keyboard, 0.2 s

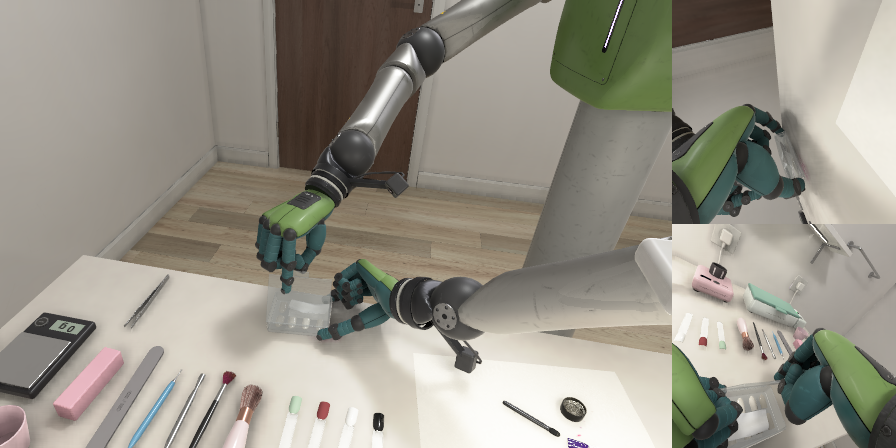R -51 421 485, -19 90 -38, -60 -41 -69, 0, tips 21 44 80, 18 48 125, 6 43 74, -10 40 66, -22 39 60. L 10 485 493, -86 51 1, -6 -7 -100, 43, tips 15 -7 125, 15 -86 125, 6 -45 63, -10 -43 56, -22 -42 51. Camera 499, 2 55 84, 100 -4 0

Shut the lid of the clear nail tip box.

R> d1 f6 w12 L> x15
